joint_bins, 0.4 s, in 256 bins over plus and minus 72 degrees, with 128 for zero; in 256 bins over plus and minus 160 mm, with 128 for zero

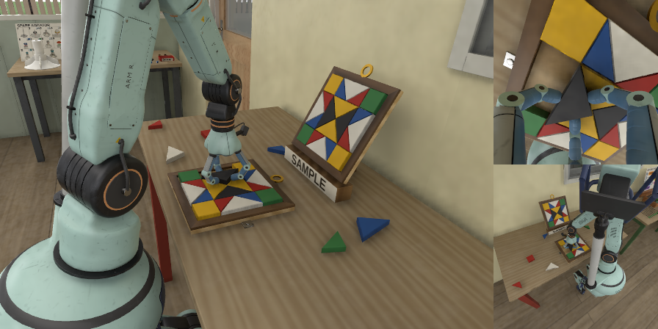R joints -31 0 136 -10 35 129, 250 158 848, 0 0 -100, -1 -100 0, 41, tips 0 -31 133, 24 13 132, -24 13 132. Torso joints 155. Base. Camera -18 -606 1323, 36 81 -47, 92 -39 2

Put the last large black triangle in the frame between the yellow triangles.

128 128 128 128 128 128 81 128 124 131 131 131 129 125 130 129 128 128 128 128
